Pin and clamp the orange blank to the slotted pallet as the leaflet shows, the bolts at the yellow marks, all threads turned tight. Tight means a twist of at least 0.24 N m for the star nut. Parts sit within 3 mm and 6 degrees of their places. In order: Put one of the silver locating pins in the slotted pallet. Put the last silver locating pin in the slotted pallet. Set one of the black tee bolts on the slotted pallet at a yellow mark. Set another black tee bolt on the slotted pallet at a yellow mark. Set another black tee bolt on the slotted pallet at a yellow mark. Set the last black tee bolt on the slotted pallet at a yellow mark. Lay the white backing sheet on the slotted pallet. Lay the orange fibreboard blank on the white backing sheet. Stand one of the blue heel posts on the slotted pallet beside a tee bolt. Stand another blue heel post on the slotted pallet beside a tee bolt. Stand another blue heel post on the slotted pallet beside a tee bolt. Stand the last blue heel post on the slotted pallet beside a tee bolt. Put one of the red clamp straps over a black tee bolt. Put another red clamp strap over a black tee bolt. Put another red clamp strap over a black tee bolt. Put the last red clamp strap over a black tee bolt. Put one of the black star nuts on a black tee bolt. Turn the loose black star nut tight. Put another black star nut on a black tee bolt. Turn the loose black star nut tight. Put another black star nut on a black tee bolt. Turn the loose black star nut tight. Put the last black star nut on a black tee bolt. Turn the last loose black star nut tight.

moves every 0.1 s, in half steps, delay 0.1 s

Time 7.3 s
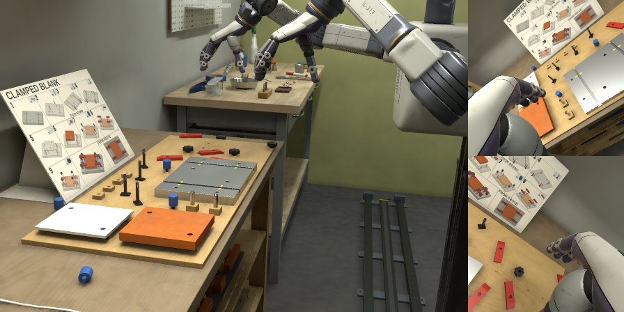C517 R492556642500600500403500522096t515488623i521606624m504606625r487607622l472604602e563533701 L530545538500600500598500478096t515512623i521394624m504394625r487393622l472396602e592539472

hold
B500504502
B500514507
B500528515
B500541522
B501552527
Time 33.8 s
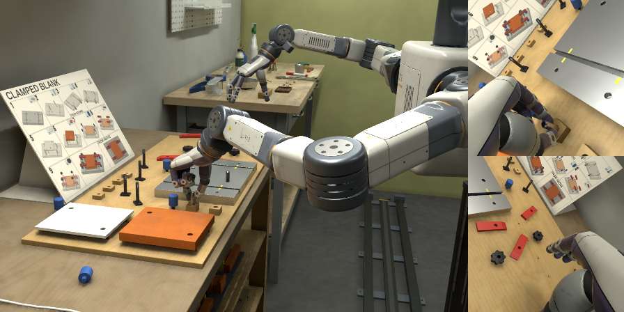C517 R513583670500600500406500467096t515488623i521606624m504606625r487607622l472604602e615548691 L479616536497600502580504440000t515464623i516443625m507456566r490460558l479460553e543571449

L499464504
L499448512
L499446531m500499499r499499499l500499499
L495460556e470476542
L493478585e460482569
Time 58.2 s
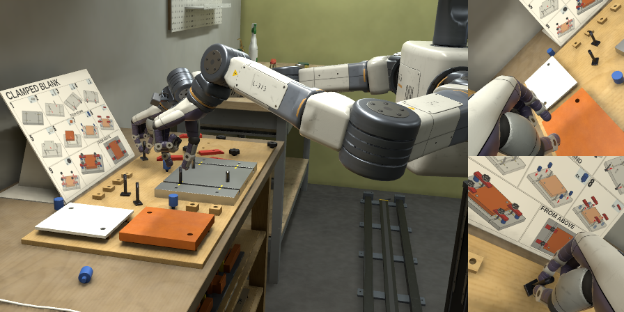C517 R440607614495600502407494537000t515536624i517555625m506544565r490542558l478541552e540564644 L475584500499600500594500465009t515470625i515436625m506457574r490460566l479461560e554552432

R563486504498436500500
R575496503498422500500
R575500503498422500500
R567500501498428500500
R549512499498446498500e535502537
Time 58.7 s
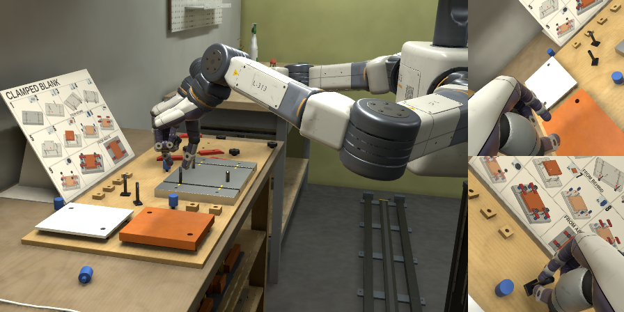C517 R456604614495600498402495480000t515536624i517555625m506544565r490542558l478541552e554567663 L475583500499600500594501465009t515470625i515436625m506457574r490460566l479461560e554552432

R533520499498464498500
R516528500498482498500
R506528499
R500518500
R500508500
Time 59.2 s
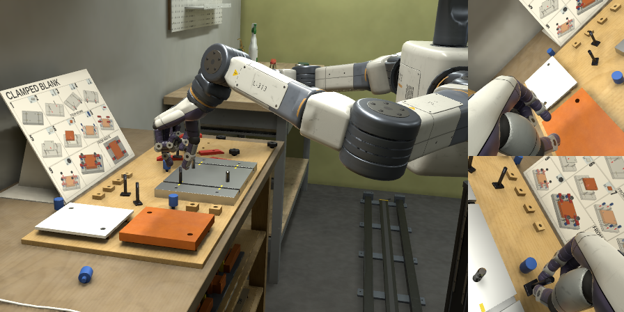C517 R462610614497600497409496459000t515536624i517555625m506544565r490542558l478541552e557568666 L475584500499600500594500465009t515470625i515436625m506457574r490460566l479461560e554552432

hold
hold
hold
R500510500500496498500
R502518500503494495500
R507520497503496495500
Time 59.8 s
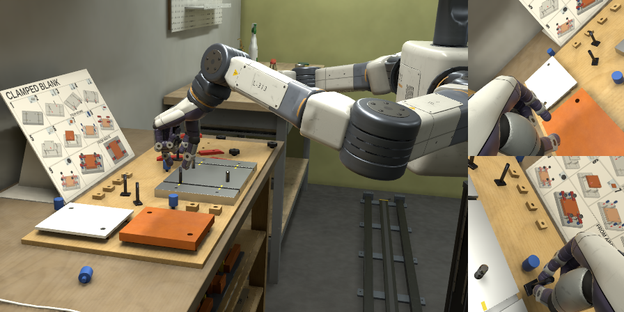C517 R463612614498600497410497457000t515536624i517555625m506544565r490542558l478541552e557569666 L475583500499600500594501465009t515470625i515436625m506457574r490460566l479461560e554552432

R509514496503498497500
R511510498
R508504500
R509502498
R509500498
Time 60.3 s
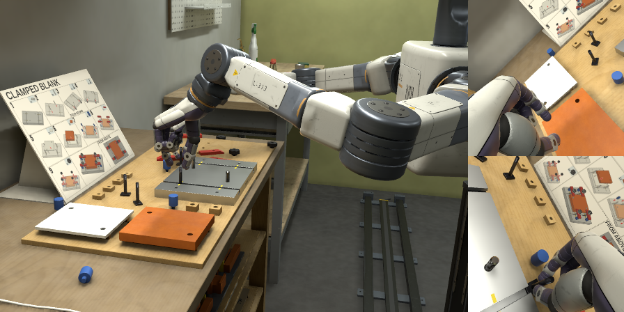C517 R465614614500600499410499456000t515536624i517555625m506544565r490542558l478541552e558569666 L475583500499600500594501465009t515470625i515436625m506457574r490460566l479461560e554552432

R506500499
hold
hold
hold
R504500499
R507500497
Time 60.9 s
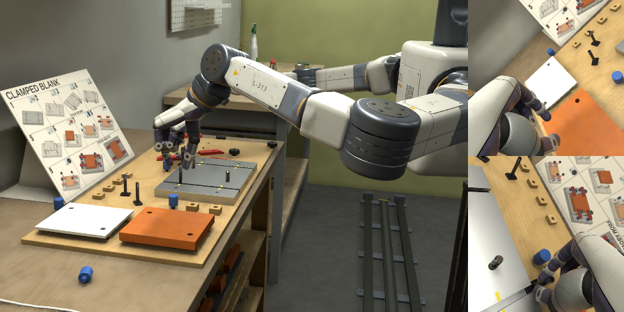C517 R466614613500600499410499456000t515536624i517555625m506544565r490542558l478541552e558570667 L475584500499600500594500465009t515470625i515436625m506457574r490460566l479461560e554552432

R509500498
R509500498t500504499i500497499
Rt500501500i500499500
Rt500499500i500501500
R500500500t500497500i500503500
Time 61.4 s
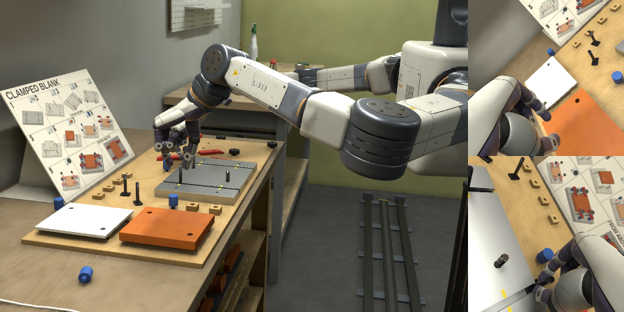C517 R467614613500600499410499456001t515535624i516556625m506544565r490542558l478541552e559570667 L475583500499600500594500465009t515470625i515436625m506457574r490460566l479461560e554552432

Rt500497500i500503500
hold
Rt500498500i499503500m500500502r500500502l500500502
Ri499503500r500499504
Ri499504500m500499507l501498505
Rt500499500
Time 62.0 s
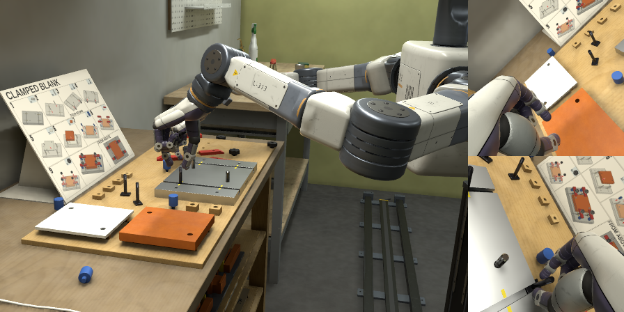C517 R467614613500600499410499456005t515532624i516561625m506544567r490541561l478541555e559570667 L475583500499600500594500465009t515470625i515436625m506457574r490460566l479461560e554552432

Rm500501504r500500502l501499504
Rm500500502r500500502l500500502
Rm500500502r500500502l500500502
Rm500500502r500500502
R501502504m500500502r500500502
R504504511
R511504513
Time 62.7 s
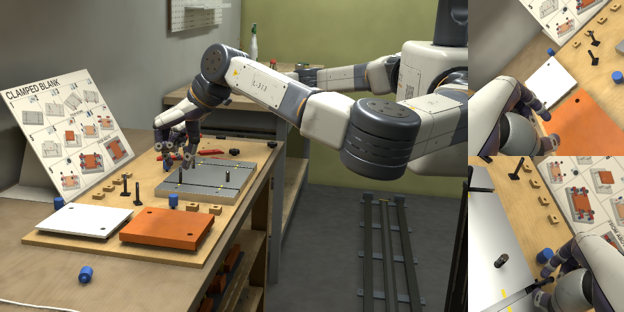C517 R468614614500600499410499456007t515531624i515563625m506543574r490541565l478539559e560570668 L475583500499600500594500465009t515470625i515436625m506457574r490460566l479461560e554552432

R525502506
R539502499
R551500491
R549500491
R537500492
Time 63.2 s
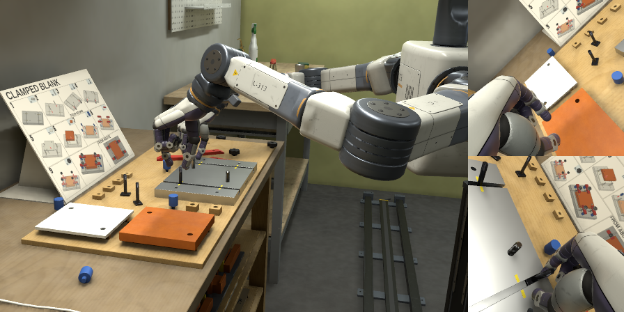C517 R476615614500600499410499456007t515531624i515563625m506543574r490541565l478539559e566570673 L475583500499600500594501465009t515470625i515436625m506457574r490460566l479461560e554552432

R517496496
R502490500
R496474501
R496454501e492476500
R498446500
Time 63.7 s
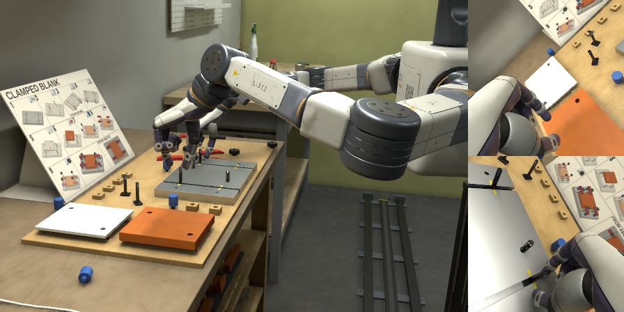C517 R479611613500600499410499456007t515531624i515563625m506543574r490541565l478539559e567567674 L475584500500600500594500465009t515470625i515436625m506457574r490460566l479461560e554552432

R500456500
R500472500
Rr500499501
hold
hold
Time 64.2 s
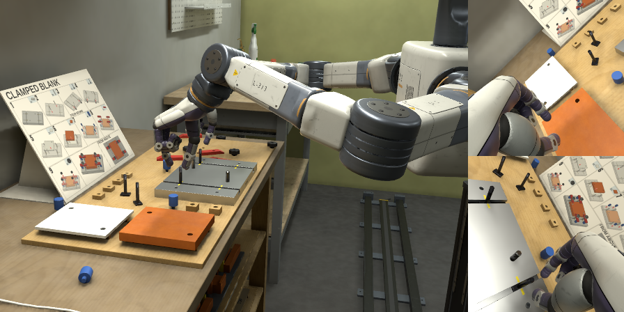C517 R479603613500600499410499456007t515531624i515563625m506543574r490540566l478539559e566565674 L475583500499600500594500465009t515470625i515436625m506457574r490460566l479461560e554552432

R497492495t500498500i500502500
R494486490
R481486475500502500500
R467490456500506500500
R448492431500510502500
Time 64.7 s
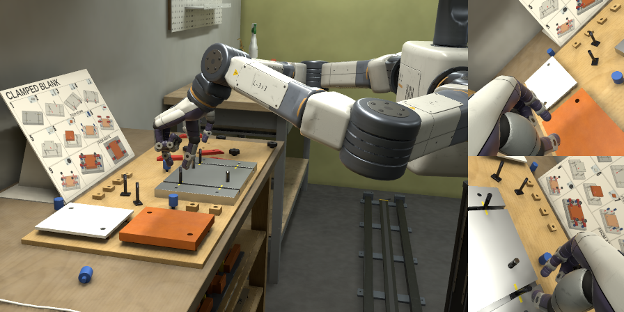C517 R475601608500600498409499458010t515529624i516564625m506543574r490540566l479539559e561565670 L475583500499600500594501465009t515470625i515436625m506457574r490460566l479461560e554552432

R436494414500512502500
R429492404502512502500
R428492402502514502500
R428490400499514504500e432486401
R426490399499514504500
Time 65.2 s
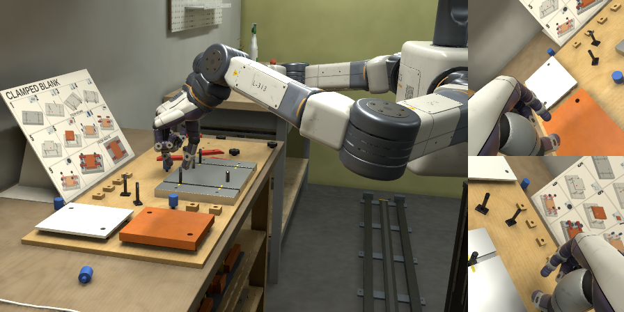C517 R458599585499600498405498468010t515529624i516565625m506543574r490540566l479539559e542564649 L475584500499600500594500465009t515470625i515436625m506457574r490460566l479461560e554552432

R425490399501514504500
R428492402501514504500
R434492409501512504500
R447496426499510504500
R462508450499508504500
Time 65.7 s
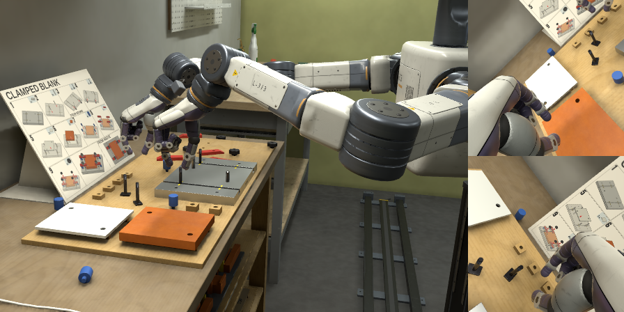C517 R440597562497600499402496478010t515529624i516565625m506543574r490540566l479539559e531560618 L475584500500600500594500465009t515470625i515436625m506457574r490460566l479461560e554552432

R476522472
R488530489
R497528497
R500518500
hold
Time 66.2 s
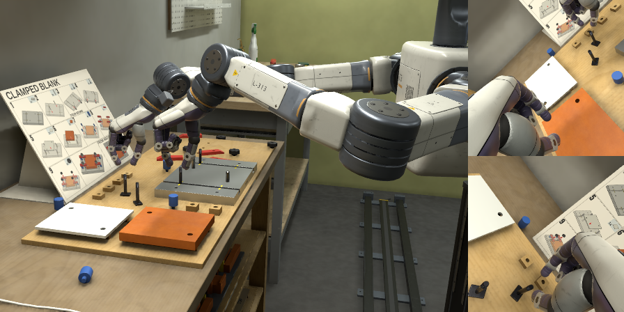C517 R437603558495600499402495480010t515529624i516565625m506543574r490540566l479539559e531562612 L475584500499600500594500465009t515470625i515436625m506457574r490460566l479461560e554552432

R500500500
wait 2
R498508502
R498518502
R498532500
R498544502
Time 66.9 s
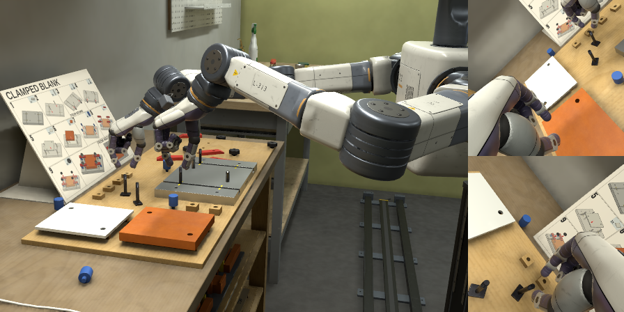C517 R437605558495600499402495480010t515529624i516565625m506543574r490540566l479539559e531563612 L475583500499600500594500465009t515470625i515436625m506457574r490460566l479461560e554552432

R498548502e503516497
R498544500
R498536500
R498526500
R498512500
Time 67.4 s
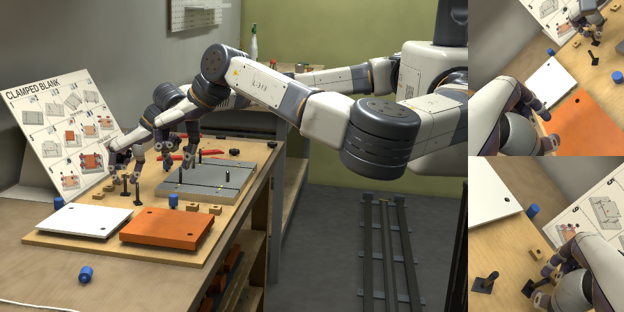C517 R436616559495600499402495480010t515529624i516565625m506543574r490540566l479539559e532567610 L475583500499600500594500465009t515470625i515436625m506457574r490460566l479461560e554552432

hold
hold
Rt500504500i500497500
hold
Rt500504500
Rt500503500i500497500
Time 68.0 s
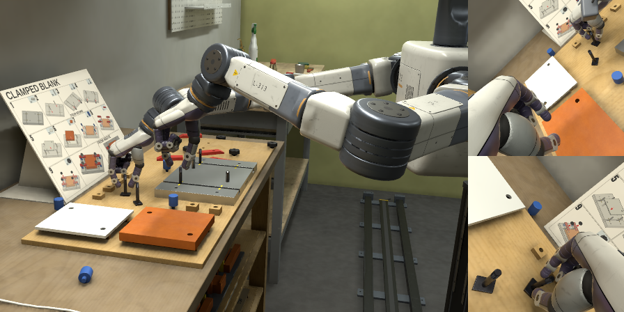C517 R436616558495600499402495480004t515533624i516562625m506543574r490540566l479539559e532567610 L475583500499600500594500465009t515470625i515436625m506457574r490460566l479461560e554552432

Rt500503500
Ri500497500
Rt500501500i500499500
Rt501505499i501495499m500500498r500501498l500500499
Rt501506498i501494498m500500497r500500497l501500497
Rm500500497
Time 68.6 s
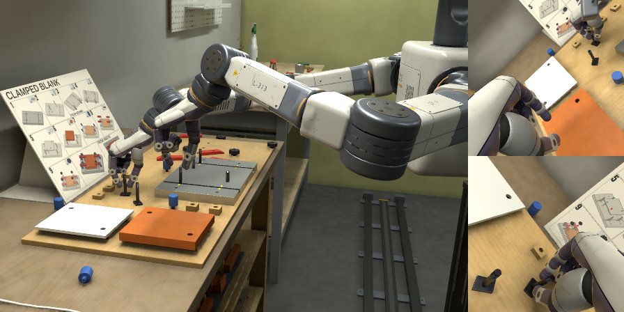C517 R436616558495600499402495480000t515537624i516558625m506543573r490540565l478539559e532567610 L475583500499600500594500465009t515470625i515436625m506457574r490460566l479461560e554552432

Rt500505499m500500497r500500497
Rm500500497r500500497l501500498
Rm500500497l500500498
Rm500500497r500500497l500500498
Rm500500497l500501498
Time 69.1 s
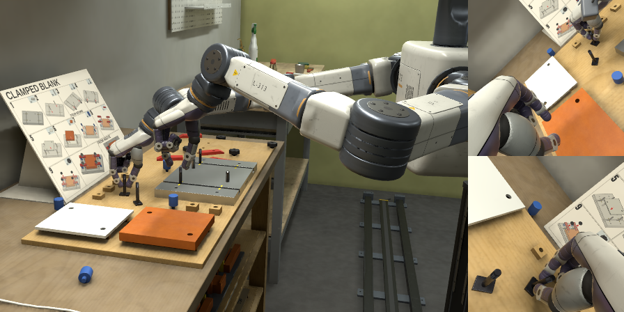C517 R436616558495600499402495480000t515538624i516557624m507544568r490540560l479539554e532567610 L475583500499600500594500465009t515470625i515436625m506457574r490460566l479461560e554552432

hold
Rm500500497r500501498l500501498
hold
R500494500
R500482500m500501499r500502499l500501500
R500460500
R500432500
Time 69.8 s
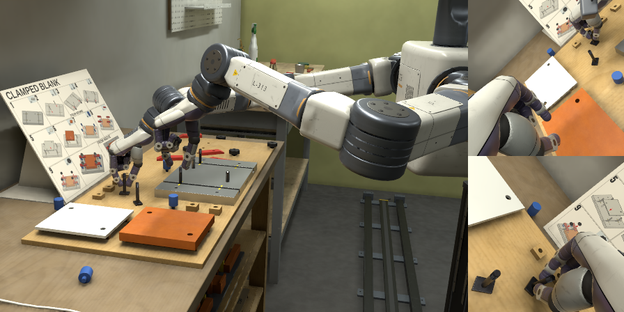C517 R436614558495600499402495480000t515538624i516557624m507544564r490542558l478541552e531566610 L475584500499600500594500465009t515470625i515436625m506457574r490460566l479461560e554552432

R508418500
R520424501500502500500
R543444501500504500500e502478548
R569468501500506500500e506492565
R596488501500508498500e513502577
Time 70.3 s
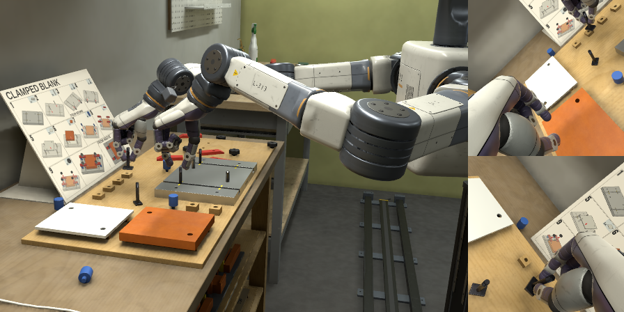C517 R442597558494600499402494482000t515538624i516557624m507545564r490542557l478541552e531560620 L475584500499600500594500465009t515470625i515436625m506457574r490460566l479461560e554552432

R616500502498508498500
R627502502499508496500
R631504501501510496500
R631504499501510496500
R633504500501510496500e516508538
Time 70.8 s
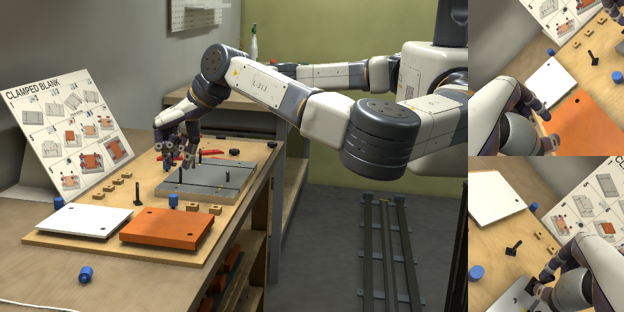C517 R472596558495600499401495490000t515538624i516557624m507545564r490542557l478541552e537563637 L475583500499600500594501465009t515470625i515436625m506457574r490460566l479461560e554552432

R629502501499510496500e513502532
R629504503500510498500
R618508502501510496500
R600516500501508496500
R570532499
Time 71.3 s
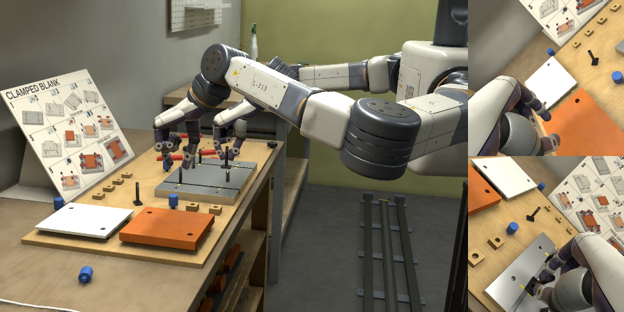C517 R504597559496600499400496499000t515538624i516557624m507545564r490542557l478541552e539566642 L475583500499600500594501465009t515470625i515436625m506457574r490460566l479461560e554552432

R542554497500502498500
R521560499e507526504
R508548500
R502528500500500498500
hold
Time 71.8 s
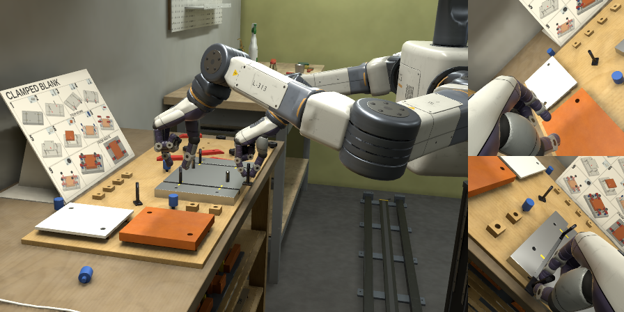C517 R512609558497600499400497500000t515538624i516557624m507545564r490542557l478541552e541572642 L475584500499600500594500465009t515470625i515436625m506457574r490460566l479461560e554552432

hold
R500500500
hold
R498502500
R496510501
R494518501500502498500
R491520502
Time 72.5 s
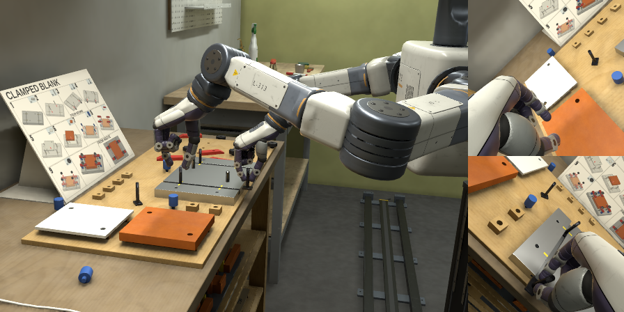C517 R511611558498600499400498500000t515538624i516557624m507545564r490542557l478541552e541573642 L475583500499600500594501465009t515470625i515436625m506457574r490460566l479461560e554552432

R487514501500502498500
R489508502
R491504502
R491502502
R491500502
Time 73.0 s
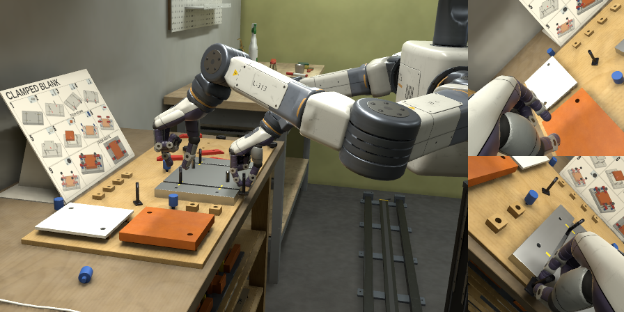C517 R509614559499600499400499501000t515538624i516557624m507545564r490542557l478541552e541574642 L475583500499600500594500465009t515470625i515436625m506457574r490460566l479461560e554552432

R493500503
hold
hold
hold
R498500500t501505498i500496499
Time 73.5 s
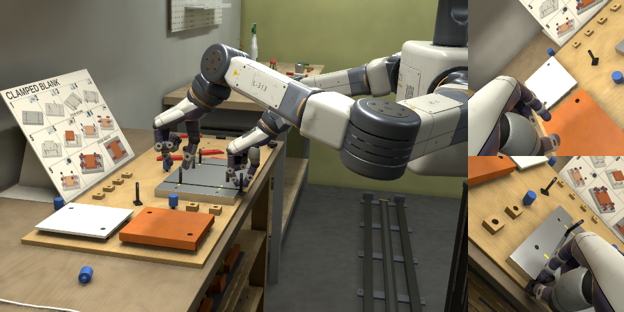C517 R508614559499600499400499501000t515538624i516557624m507545564r490542557l478541552e541574642 L475583500499600500594500465009t515470625i515436625m506457574r490460566l479461560e554552432

R494500501
R491500502
R491500502t500503499i500497499
Rt500501500i500499500
Rt500499500i500501500
